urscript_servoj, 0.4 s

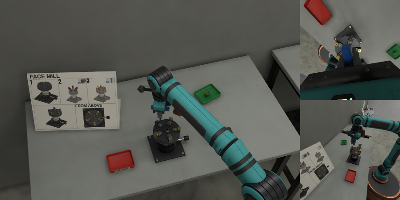R joints -45 -5 88 0 96 138, 441 381 1115, 0 0 -100, 100 -4 0, 15. Camera -487 310 2374, 62 8 -78, 10 -99 -2
servoj([-0.7897, -0.0824, 1.5442, -0.0044, 1.6791, 2.4046])
rq_move(220)

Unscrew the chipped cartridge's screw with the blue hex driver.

servoj([-0.7907, -0.0834, 1.5596, -0.0041, 1.6663, 2.2949])
rq_move(254)
